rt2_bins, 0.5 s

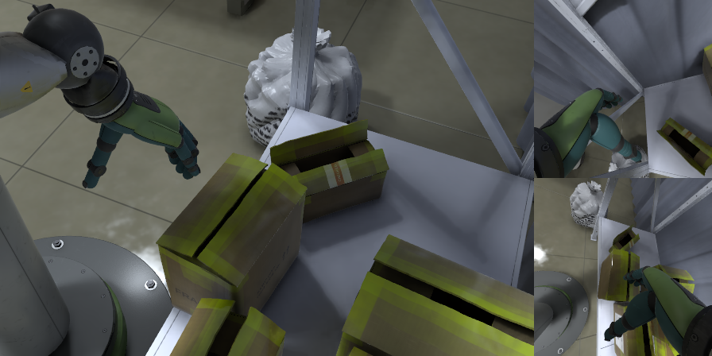R 276 -3 323, -22 -17 -96, 77 57 -28, 96, tips 15 -12 123, 21 106 124, 4 106 125, -12 107 122, -28 104 102. L 581 293 446, 0 0 -100, -100 -10 0, 96, tips 15 12 123, 21 -106 124, 4 -106 125, -13 -107 122, -28 -104 102. Camera 455 -481 898, -2 64 -77, 100 5 2

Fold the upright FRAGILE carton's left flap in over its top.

0 120 119 141 128 128 128 0 128 128 128 128 128 128 128 128 128 128 128 128 128 128 128 128 128 128 128 128 128 0 128 128 128 128 128 128 128 128 128 128 128 128 128 128 128
